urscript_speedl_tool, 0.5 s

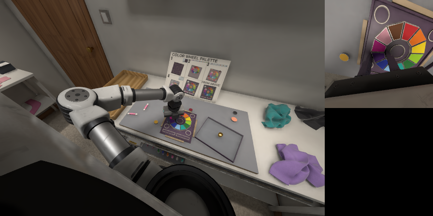R 62 560 388, 0 100 0, 99 0 16, 40. Base. Camera 1361, 0 75 66, 100 0 0

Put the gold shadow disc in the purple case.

speedl(in_tool([0.008, -0.045, -0.043, 0.00, 0.00, 0.00]), a=5)
rq_move(162)
set_base([0.000, 0.000, 0.000])
